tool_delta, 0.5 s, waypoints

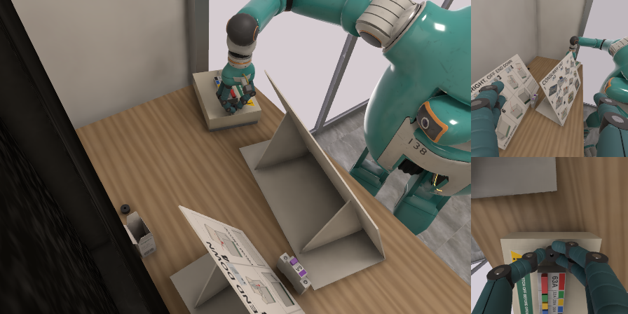R 44 662 712, 0 100 -1, -94 -1 -35, 10, tips 0 -13 144, 12 11 145, -12 15 146. L 424 326 158, -71 40 58, 63 0 78, 126, tips 0 75 145, 12 -74 147, -12 -74 147. Base. Camera 739, 5 78 62, 100 -7 0

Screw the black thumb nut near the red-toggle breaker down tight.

R499500500500500501508t500496500i500503500m500504500 L500500500 B500500500
